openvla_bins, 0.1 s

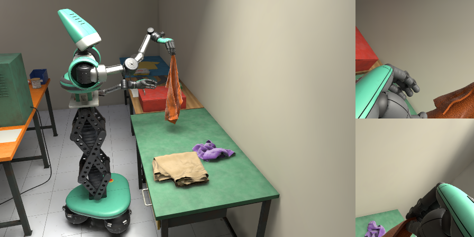R -30 -455 1936, 39 91 12, 71 -22 -67, 0, tips 15 38 125, 22 52 126, 4 48 126, -12 47 121, -27 49 110. L -178 -255 2095, 93 26 -26, -35 40 -85, 36, tips 15 -21 124, 21 -72 125, 4 -73 125, -13 -72 122, -28 -75 109. Base. Camera 1841, 1 -90 -43

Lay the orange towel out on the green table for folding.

128 128 128 128 128 128 0 128 128 128 128 128 128 128 128 128 128 128 128 128 128 128 134 128 125 128 121 127 78 128 128 128 128 129 128 128 129 128 128 128 128 128 129 128 128 128 128
